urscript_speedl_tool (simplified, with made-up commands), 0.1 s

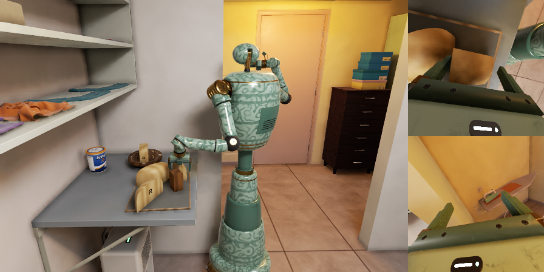R 341 75 2062, -94 7 34, 34 18 92, 110. L -150 643 1351, -6 94 35, 100 4 4, 104. Base. Camera 718, 0 31 95, 100 1 0

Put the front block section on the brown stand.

right: speedl(in_tool([0.000, 0.000, 0.000, 0.00, 0.00, 0.00]), a=5)
right: rq_move(0)
left: speedl(in_tool([-0.006, -0.002, 0.053, 0.00, 0.00, 0.00]), a=5)
left: rq_move(13)
set_base([0.000, 0.000, 0.00])
